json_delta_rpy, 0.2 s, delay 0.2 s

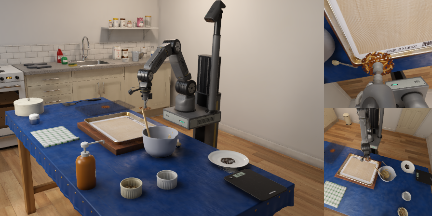R 518 156 1021, 0 0 -100, 0 -100 0, 0. Base. Camera 1511 1613 1538, -59 -76 -28, -80 60 2

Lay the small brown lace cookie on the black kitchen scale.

{"base": {"forward": 0.0, "left": 38.5, "turn_left": 0.0}}
